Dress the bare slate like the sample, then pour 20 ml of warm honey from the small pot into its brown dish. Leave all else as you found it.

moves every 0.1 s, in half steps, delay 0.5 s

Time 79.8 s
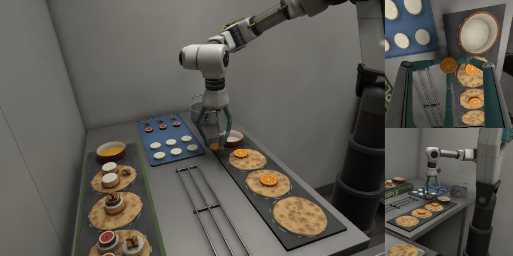C526 R516611435499600500594501466046t500470699i525515699m475515699e541537520

R521532488500498500500
R510522495
hold
hold
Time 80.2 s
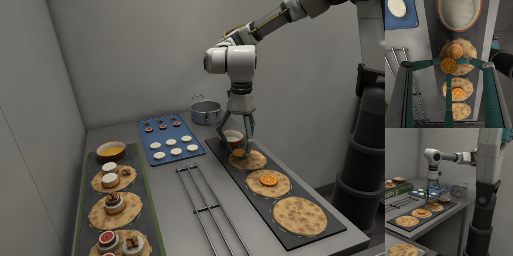C526 R533612424500600500597500474046t500470699i525515699m475515699e540543512

hold
hold
hold
hold
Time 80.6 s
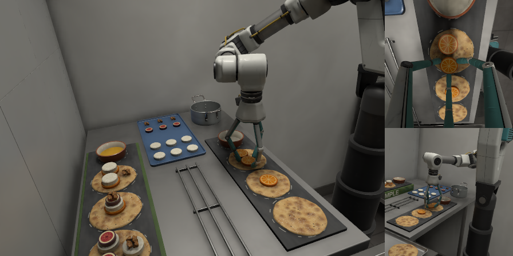C526 R538617421500600500597500476046t500470699i525515699m475515699e540546509

hold
R500498500
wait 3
Rt500502499i497497499m503498499
R504496498t500501500i499499500m501499500
R504492498t500499500i501500500m499500500
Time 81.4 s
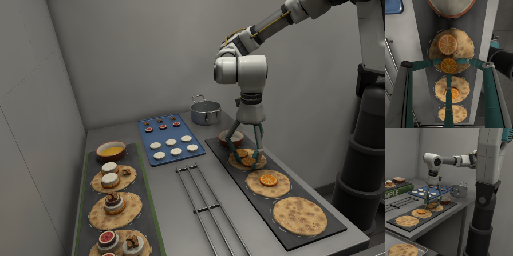C526 R538618421500600500597500476046t500471699i525515699m475515699e540546509

R504488498t500499500i501501500m499501500
R502480498t500498500i502501500m498501500
R498472502500498500500t500497500i502502500m498502500
R471468513500488500500t500498500m497502500
R442468526500476500500m498501500
R417476536500464500500i501500500
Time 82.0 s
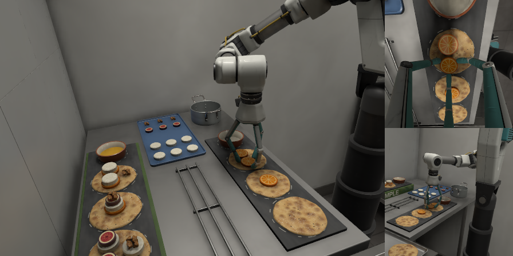C526 R538617421500600500597500476048t500469699i526515700m474515699e540546509

R407486539500458500500
R409494539500452500500
R413498536500450502500
R419498534500450502500
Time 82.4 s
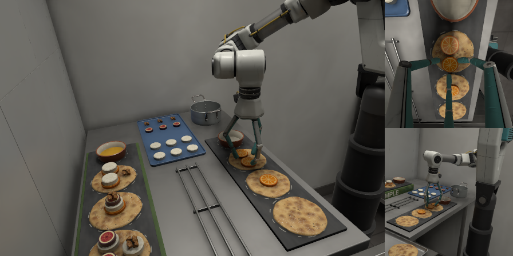C526 R535613422500600500598500479053t500467699i528517700m472517699e539545510

R421500534500450502500
R423500534500450500500
R423500534500450500500
R421500534500450500500
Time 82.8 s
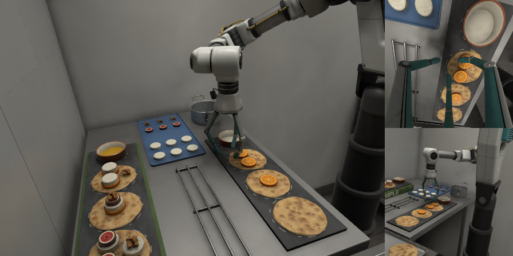C526 R521612428500600500600500502054t500467699i529517700m471517699e538538514

R421500534500448502500
R417500536500448502500
R415502536500450502500
R413504536500454502500
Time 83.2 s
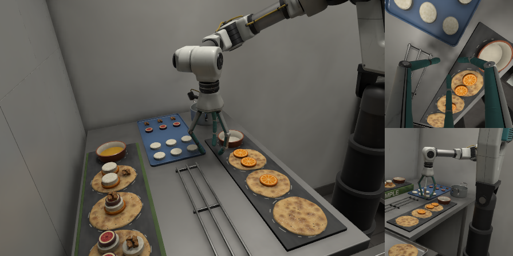C526 R509612433500600500596500526054t500467699i529517700m471517699e537534517

R415504534500458502500
R429508531500468500500
R446510523500478502500
R469508515
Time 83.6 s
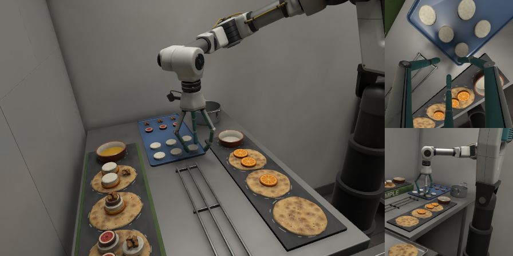C526 R494612439500600500583500555054t500467699i529517700m471517699e536531517

R486504505
hold
hold
R502498500500500500500
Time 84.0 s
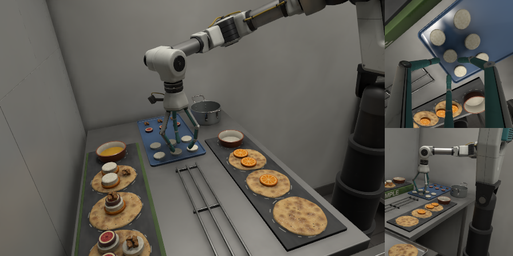C526 R481614445501600500569499572054t500467699i529517700m471517699e534530515

hold
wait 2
R502512500
R502524500
R502532500
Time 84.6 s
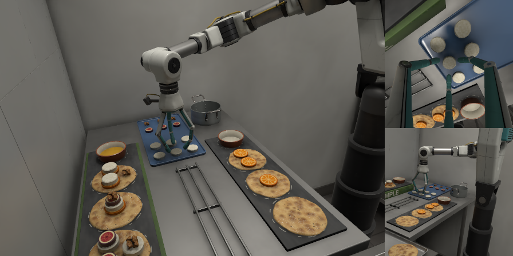C526 R478615446500600500567500574054t500467699i529517700m471517699e534530515

R502528500
R502518500
hold
hold
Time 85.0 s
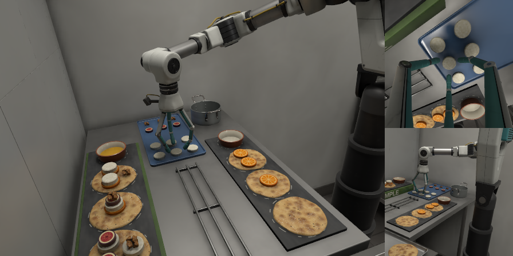C526 R477616446500600500567500574054t500467699i529517700m471517699e534530515

hold
hold
Rt500502500i498499500m502499500
Rt500508500i493496500m507496500
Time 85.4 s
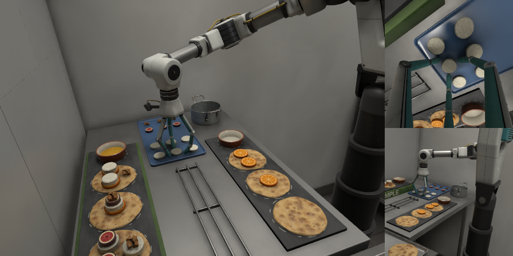C526 R477620446500600500567500574054t500467699i529517700m471517699e534532514

Rt500502500i499499500m501499500
Rt500504500i494497499m506497499
Ri498499500m502499500
Rt500504500i496498500m504498500
Rt500504500i497498500m503498500
Rt500500501i499500500m500499500
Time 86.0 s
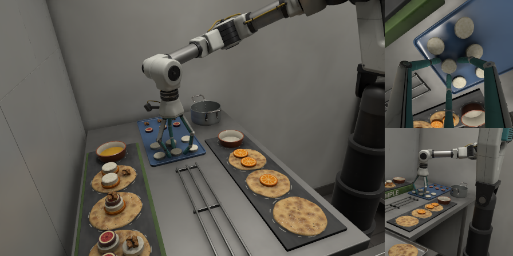C526 R477621446500600500567500574048t500470699i527515700m474515699e534532514

Rt500503499i495497499m505497499
hold
R504496498t500505499i494496499m506497499
R509482493
R518466482
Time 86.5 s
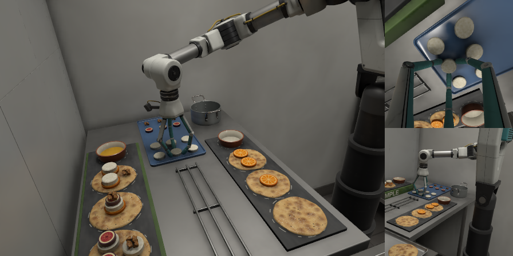C526 R477621446500600500567500574039t500474700i523513700m478513699e534532514

R542460458t500504499i494497498
R566464433
R584476414500498500500
R593484405
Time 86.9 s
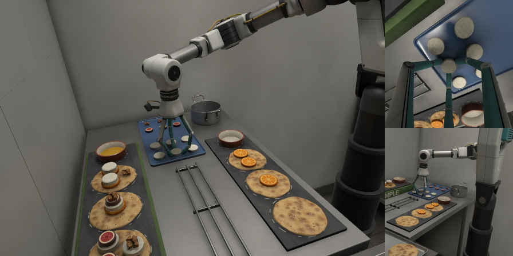C526 R477621446500600500567500574038t500475699i522513700m478513700e534532514

R597490402
R601494400
R601494400500498498500
R601494400
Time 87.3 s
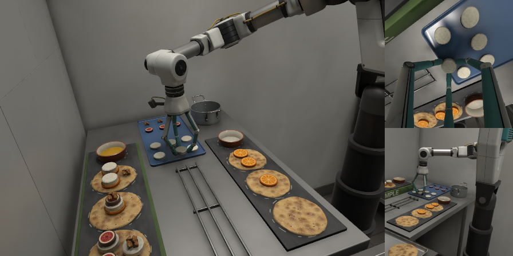C526 R484615440500600500567500574038t500475699i522513699m478513700e534531513

R601494400
R599496400
R599496400500498500500
R601494400
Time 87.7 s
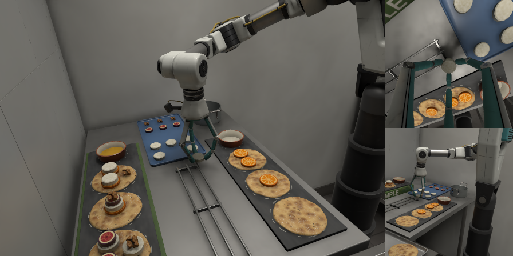C526 R499614424500600500566500575038t500475699i522513699m478513700e532534508

R601494400
R601494400
R599494400500498500500
R599496400
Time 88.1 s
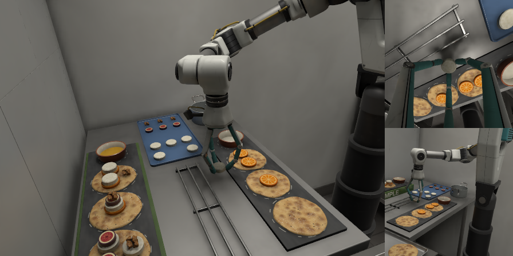C526 R515614408500600500566500575038t500475699i522513699m478513700e530538497

R595496404
R588500411
R577506424
R563514440
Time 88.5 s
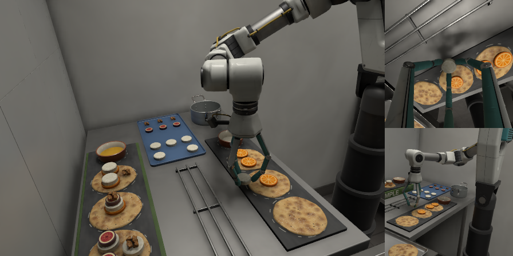C526 R531613393500600500565500576038t500475699i522513699m478513700e530543483

R542520460
R522526480
R509520493
hold
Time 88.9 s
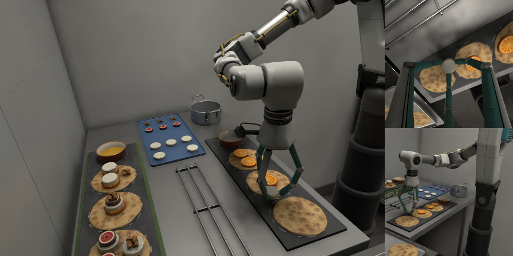C526 R545613378500600500564500576038t500475699i522513699m478513700e531547467

Ri495496499m507497498
hold
hold
R502498498t500502499i497498499m503499499
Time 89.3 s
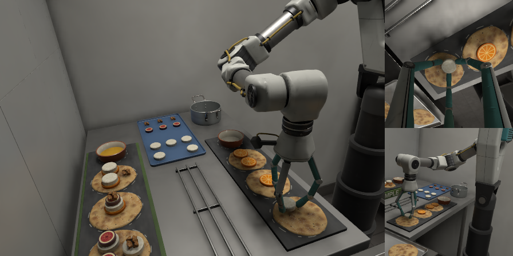C526 R552617372500600500564500576038t500475699i522513699m478513700e534549458

R502496498t500501500i499500500m499500500
R502492498t500499500i500501500
R504488500t500498500i501501500m498501500
R504476500t500497500i502501500m498501500
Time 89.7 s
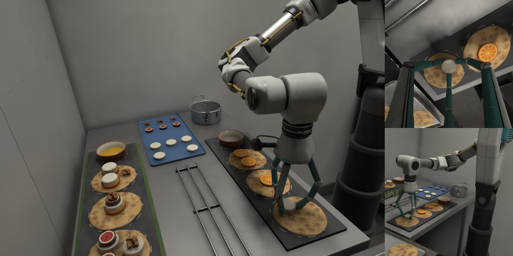C526 R552618372500600500564500576038t500475699i522513700m479513699e534550459

R500464504t500497500i503501500m497501500
R481460528500502500500t500494500i505503500m495503500
R461464556500506500500
R440476586500510500500
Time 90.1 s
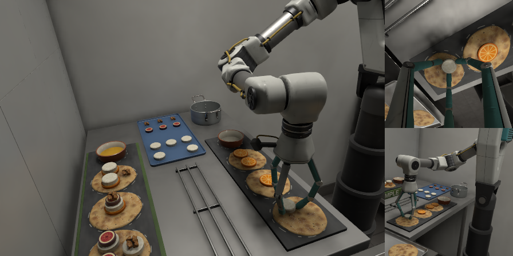C526 R552617372500600500564500576040t500474700i523514700m477514700e534550459

R428486603500512500500
R420494610500514500500
R418500612502514500500
R419502614502516500500
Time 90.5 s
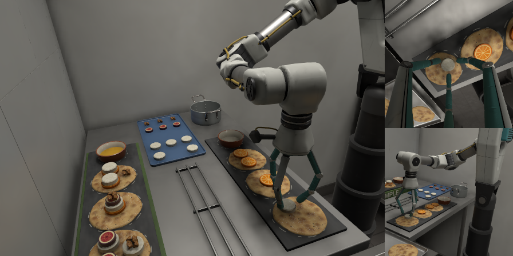C526 R550612374500600500565500576050t500468699i527516700m473516700e533548459

R419502614502518500500
R419502614500520502500
R419502614500520502500
R419502614500518502500
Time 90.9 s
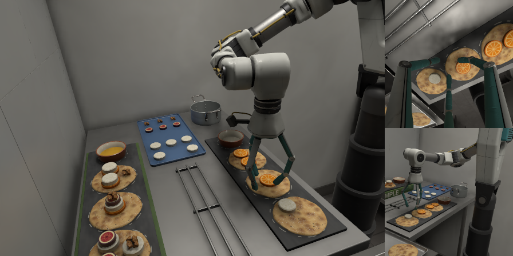C526 R538610389500600499570500572054t500466699i529517700m471517700e530545476

R419502614500518500500
R419502614500518500500
R419502614502518500500
R420502612502516500500
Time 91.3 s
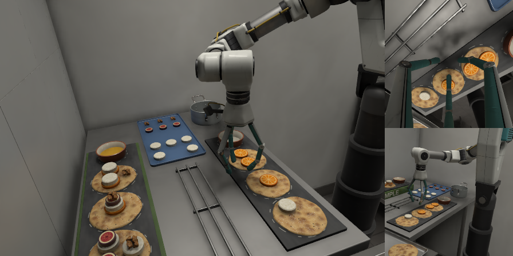C526 R524611408500600500577500564054t500466699i529517700m471517700e531541494

R422504608502516502500
R429504597500512502500
R440506584500510502500
R454508565
